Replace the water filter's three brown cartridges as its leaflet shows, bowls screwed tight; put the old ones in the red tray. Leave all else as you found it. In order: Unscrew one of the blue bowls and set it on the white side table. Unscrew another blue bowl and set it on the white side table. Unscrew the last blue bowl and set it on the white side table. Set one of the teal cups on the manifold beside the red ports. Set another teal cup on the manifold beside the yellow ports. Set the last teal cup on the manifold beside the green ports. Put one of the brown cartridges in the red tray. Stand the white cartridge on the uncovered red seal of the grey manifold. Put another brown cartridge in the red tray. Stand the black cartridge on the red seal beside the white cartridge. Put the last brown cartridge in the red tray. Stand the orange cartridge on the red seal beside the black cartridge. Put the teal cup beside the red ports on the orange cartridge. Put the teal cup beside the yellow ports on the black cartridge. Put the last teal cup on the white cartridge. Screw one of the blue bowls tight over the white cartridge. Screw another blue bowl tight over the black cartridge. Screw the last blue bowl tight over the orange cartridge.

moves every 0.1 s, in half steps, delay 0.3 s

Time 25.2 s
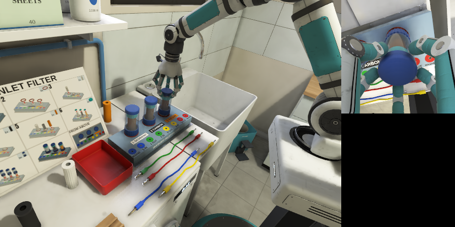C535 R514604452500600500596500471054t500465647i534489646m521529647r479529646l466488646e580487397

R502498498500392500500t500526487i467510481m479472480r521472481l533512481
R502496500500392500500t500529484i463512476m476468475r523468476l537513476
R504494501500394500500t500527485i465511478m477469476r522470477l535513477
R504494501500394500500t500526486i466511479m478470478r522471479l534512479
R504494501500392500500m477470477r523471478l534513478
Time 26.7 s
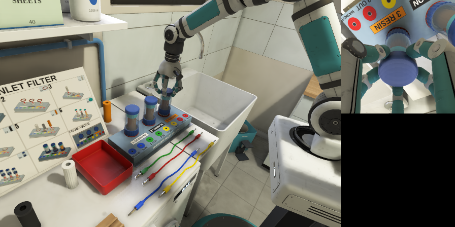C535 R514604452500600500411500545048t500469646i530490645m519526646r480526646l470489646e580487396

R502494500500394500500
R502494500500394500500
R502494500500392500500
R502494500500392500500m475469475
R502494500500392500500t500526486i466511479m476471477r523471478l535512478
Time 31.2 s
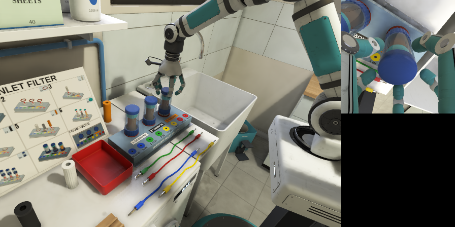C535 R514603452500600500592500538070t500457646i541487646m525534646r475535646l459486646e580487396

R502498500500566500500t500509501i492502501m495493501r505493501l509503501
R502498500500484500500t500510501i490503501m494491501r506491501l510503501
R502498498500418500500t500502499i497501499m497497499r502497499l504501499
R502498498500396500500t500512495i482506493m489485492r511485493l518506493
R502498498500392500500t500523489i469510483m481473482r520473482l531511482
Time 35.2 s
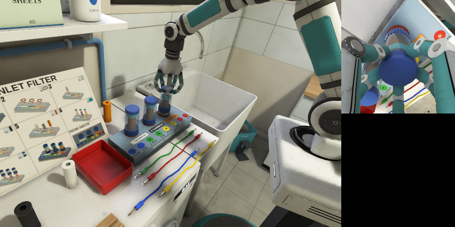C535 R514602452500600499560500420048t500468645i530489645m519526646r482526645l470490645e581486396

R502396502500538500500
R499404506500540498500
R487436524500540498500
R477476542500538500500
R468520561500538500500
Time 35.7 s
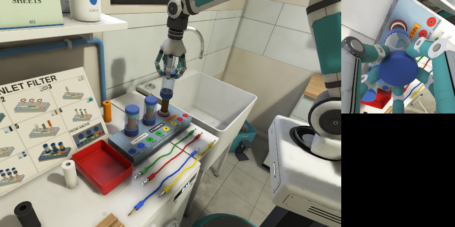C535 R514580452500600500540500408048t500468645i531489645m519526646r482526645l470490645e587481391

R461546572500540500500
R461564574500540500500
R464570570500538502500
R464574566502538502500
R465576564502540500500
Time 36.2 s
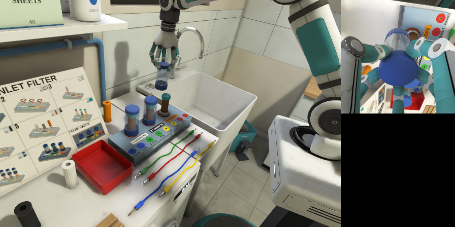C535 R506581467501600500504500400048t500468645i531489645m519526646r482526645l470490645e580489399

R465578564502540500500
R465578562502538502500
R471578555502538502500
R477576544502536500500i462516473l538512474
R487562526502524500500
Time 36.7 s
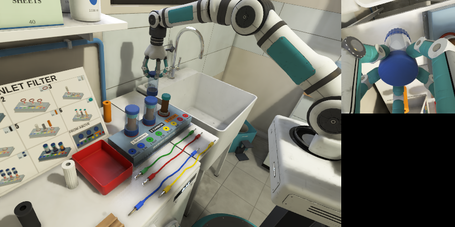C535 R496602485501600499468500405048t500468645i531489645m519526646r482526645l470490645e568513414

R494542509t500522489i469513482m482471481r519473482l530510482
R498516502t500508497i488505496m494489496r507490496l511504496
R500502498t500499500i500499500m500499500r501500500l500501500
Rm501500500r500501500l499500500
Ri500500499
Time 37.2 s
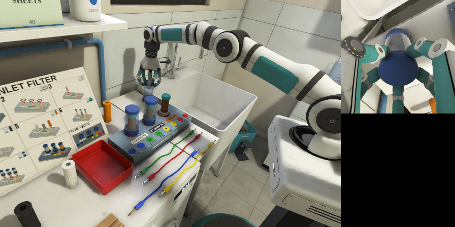C535 R491618493500600500449500414048t500468645i531490645m519526646r481526645l470490645e562538422

Rt500500499m500500499r500500499
Rt500498500i502500500m501502500r499502500l498500500
Rt500494500i505499500m504505500r496505500l494498500
Rt500493501i507498501m504506501r495507501l492498501
Rt500495501i505499501r496504501l494498501
Rt500498501
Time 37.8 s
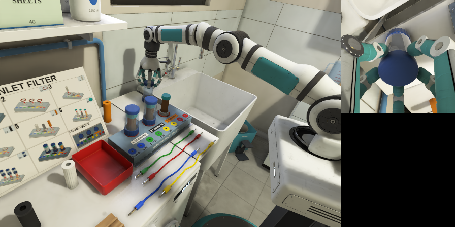C535 R491618493500600500449500414053t500465645i533488645m521528646r480528646l468489646e562539422

Rl499500500
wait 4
R503496496
hold
hold
hold
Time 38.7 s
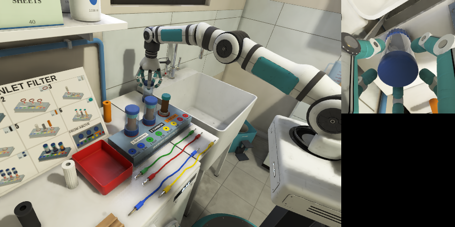C535 R491618493500600500449500414067t500458647i539487647m525534647r476533647l460487647e562538422

R503474496t500498500i502499500m501502500r499502500l498499500
R504450493500502500500
R506434471500514500500t500498500
R509438447500526500500i501500500r499501500
R509446422500534500500
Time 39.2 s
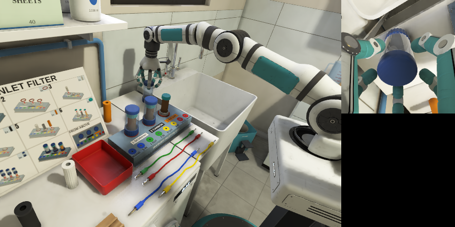C535 R491617493500600500449500414068t500458647i540487647m525534647r475534647l460487647e562537421

R512462407500538500500
R512472396500538500500
R515476393498538500500
R515478391498538500500
R515480391498540500500
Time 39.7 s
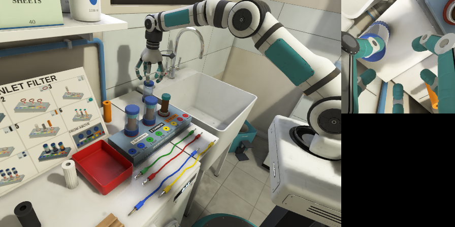C535 R493603478500600500430500429072t500456647i541487647m526536647r474535647l458486647e566512412

R515486391498540500500
R515490391498538500500
R513492403498538498500
R510494420500540498500
R508496451500530500500
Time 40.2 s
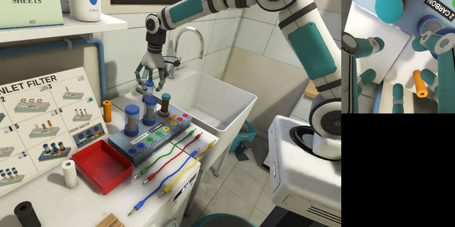C535 R496598449499600500409499458072t500456647i541487647m526536647r474536647l458486647e573492396

R504498478
hold
R502500502498500500500
R504498503m500499500r501499500
R504510501t500501500l501500500
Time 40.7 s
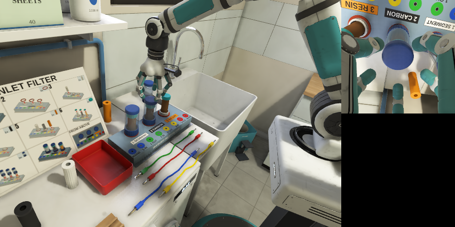C535 R498597431500600501401500485072t500456647i541487647m526536647r474536647l458486647e576485387

R502528500
R502540502
R502540502
R502528500500528500500
R502510500500570500500
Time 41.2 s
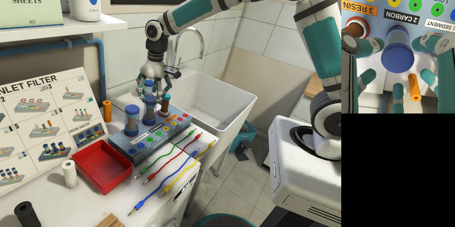C535 R498600431500600500401500485070t500457647i541487647m526535647r475535647l459486647e575486387

R502498500500598500500
R502498500500606500500
R502498500500606502500
R502498500500606500500
R504498501500592500500
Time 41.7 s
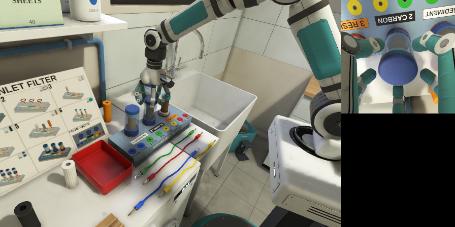C535 R498606431500600500404500528070t500457647i541487647m526535647r475535647l459486647e573488389

R502498500500550500500
R502498500500516500500
hold
Rt500503500i497501500m498498500r502497500l503501500
Rt500506500i494502500m496495500r504495500l506502500
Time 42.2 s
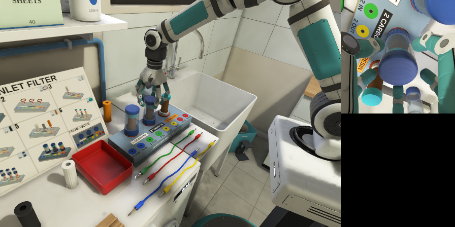C535 R498606431500600500454500589070t500457647i541487647m526535647r475535647l459486647e573488389

Rt500509500i491503500m494492500r506492500l509503500
Rt500510500i490503500m493491500r503496500l510504500
Rt500505500i495502500m497496500r503495500l505502500
Rt500499500i495502500m497496500r503496500l500500499
Rt500510496i487504495m491488494r509488495l514504494
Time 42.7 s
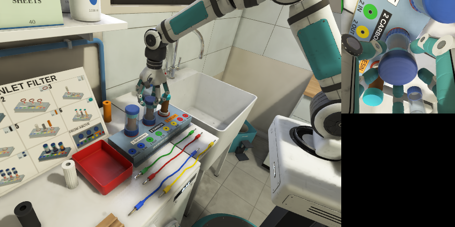C535 R498606431500600500455500589059t500463647i536488647m522531647r478530647l464488647e573488389

Rt500522490i473508486m482476485r517476485l529509485
Rt500530484i464512476m477468475r523468475l539513476
Rt500528485i465511478m478470477r522470477l537512478
Rr521470478l536511478
Rm478470477l537510477
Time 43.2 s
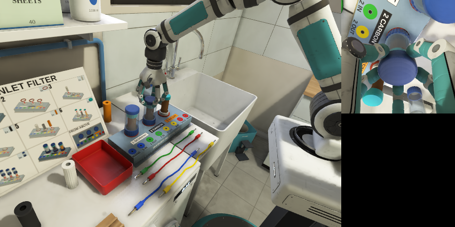C535 R498606431500600500455500589048t500467646i530490646m519526646r481526646l469490646e573489389

Ri465511478r522469477
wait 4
R504494503
R504492503
hold
hold
R504492503502456502500
R504492503500412502500
R504492503500396502500
R502492502500394500500
R502492502500394500500t500528485m478469476r521468476l537509477
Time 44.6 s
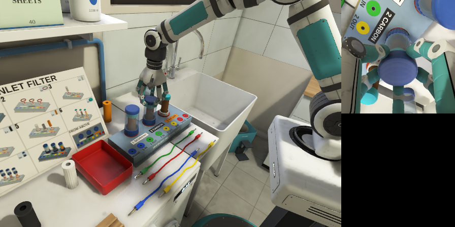C535 R498606431500600500437500578048t500468646i530490646m519525646r482526646l469490646e573488389

R502492502500394502500
R503492505500394502500
R503492505500394502500
R501492504500394502500
R501492504500394502500
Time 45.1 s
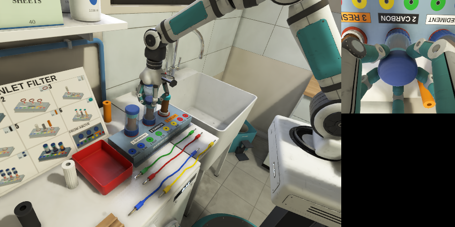C535 R498606431501600499400501502048t500468646i530490646m519525646r481526646l469490646e573489389

R502492502500394502500i464510477m477469476
R501492504500394500500
R501492504500394500500
R501492504500394502500t500522490i472508485m482475484r517475484l530507485
R501492504498394502500t500508497i490503496m493491496r506491496l511502496
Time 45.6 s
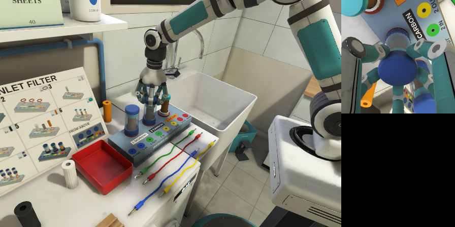C535 R498606431500600500450500413048t500468646i530491646m518526646r481526646l469490646e573488389

R502492502498394500500t500499500i500500501m500500501r500500501l500500501
R502492502500396500500i500499500m501500500r500500499l500500499
R502494502500402500500i500499499r500500499l500500499
R502496502500438500500t500499500i500499499m500499499l500500499
R502496500500476500500t500497500i502499500m501501499r500501500l499499500
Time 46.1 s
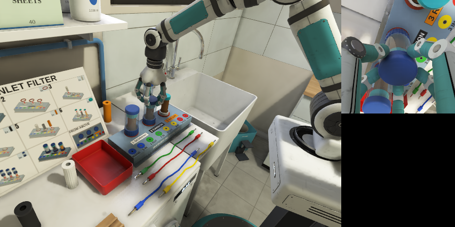C535 R498605432501600500544500410052t500466646i532491647m519528647r480528647l467490647e573488389

Rt500493500i507497500m505505499r497505500l494498500
Rt500492500i508497500m507507499r495507499l492497500
Rm505506499l494498500
Rm502503500r498502500
R502502500
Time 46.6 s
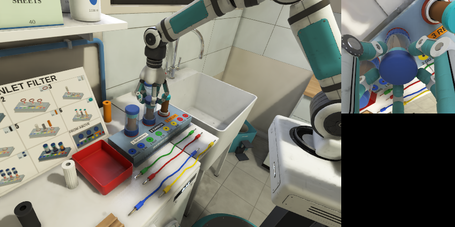C535 R498605432501600500574500433061t500461646i536489646m522531647r478531647l463489646e573488389

hold
hold
R504500499
hold
hold
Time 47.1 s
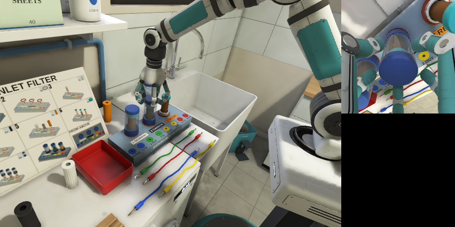C535 R498605432501600500574500433070t500457646i541487646m526535646r475535647l459487646e573489389

R502498500500544500500
R502498500500588500500
R502498500500606500500
R502498500500608500500
R502498500500608500500
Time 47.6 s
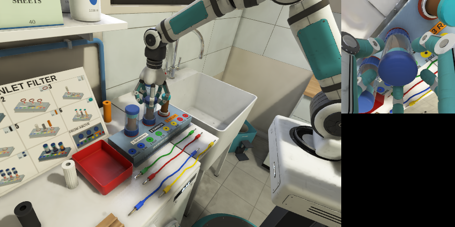C535 R498605432501600500558500418070t500457646i541487646m526535646r475535647l459487646e573488389

R502498500500606500500
R502498500500606500500
R502498500500608500500
R504498501500608500500
R504498501500606500500
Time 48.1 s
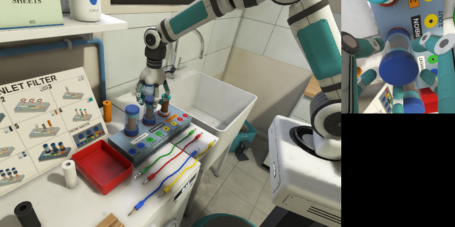C535 R498605432500600499463500407070t500457646i541487646m526535646r475535647l459487646e573489389

R502498500500606500500
R502498500500608500500
R502498500500608500500
R502498498500606500500
R502498498500606500500
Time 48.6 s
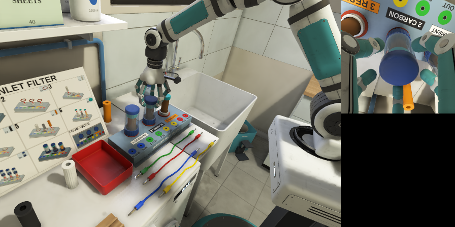C535 R498605432500600499402500480070t500457646i541487646m526535646r475535647l459487646e573488389

R502498500500608500500
R502498500500608500500
R504498501500606500500
R504498501500606500500
R502498500500608500500
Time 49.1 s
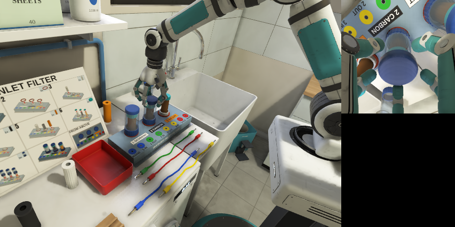C535 R498605432500600500423500564070t500457646i541487646m526535646r475535647l459487646e573488389

R502498500500608500500
R502498500500606500500
R502498500500606500500
R502498500500608500500
R502498500500608500500
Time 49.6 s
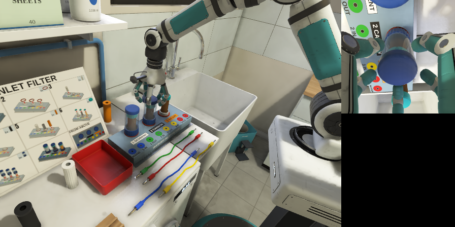C535 R498605432500600500521500598070t500457646i541487646m526535646r475535647l459487646e573488389

R502498500500606500500
R504498499500606500500
R504498499502608500500t500503500i497501500m498497500r503497500l504501500
R502498500502606500500t500507500i493502500m496494500r505494500l507502500
R502498500500552500500t500510500i490503500m494492500r506492500l510503500
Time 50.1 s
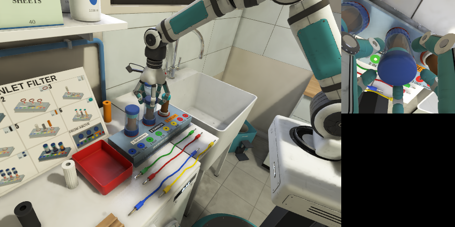C535 R498605432500600500589500545070t500457646i541487646m526535646r475535647l459487646e573488389

R502498500500468500500i493502500l507502500
R502498500500410500500t500510497i486505495m491487495r509487495l515504495
R502498500500394500500t500499500i499500500m500499500r500500499l499500500
R502498500500392500500t500507498i491503497m495492497r507491496l510504497
R504496501500392502500t500520492i475508488m485479488r517477487l526510487
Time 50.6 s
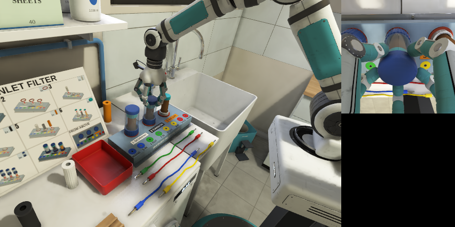C535 R498605432500600501600500504053t500466646i532490646m520528646r479528647l467489647e573488389

R504498501500392502500t500531483i462512475m476468475r525466474l540514474
R504496501500392500500t500531482i460513472m475467473r525465472l541515472
R504496501500392500500i461513473m476468474r524465473l539515473
R504494501500394500500r523465473
R504494503500394500500l539514473
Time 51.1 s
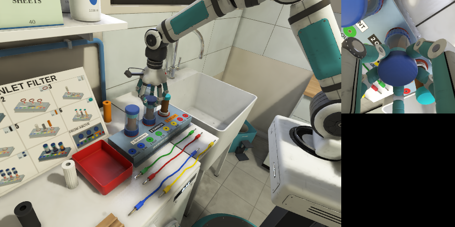C535 R498606431499600500551500586048t500468646i530490646m519525645r482527646l469489646e573488389

R504494503500392500500m475467473
R504494503500392500500
R504494503500392500500
R504494503500392500500
R504494503500392500500
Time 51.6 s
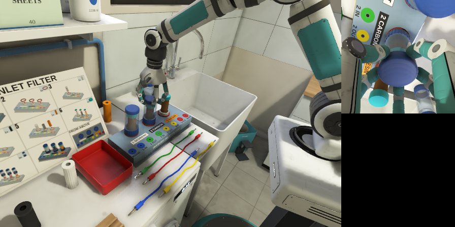C535 R498605431500600500465500594048t500468645i530491645m519525645r482527646l470489646e573488389

R504494503498394500500
R504494503498394500500
R502494502500392502500i461512473r523464472l539515473
R502494502500392502500
R502494502500392500500
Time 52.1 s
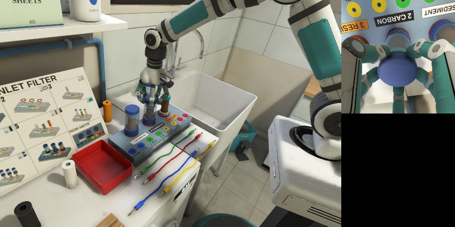C535 R498605431500600500401500513048t500469645i530491645m519526645r482527646l470489646e573488389

R502494502500392500500
R502494502500392500500
R502494502500394500500
R502494502500394500500
R502494502500392500500t500517492i476507488m485480488r514477488l524509488
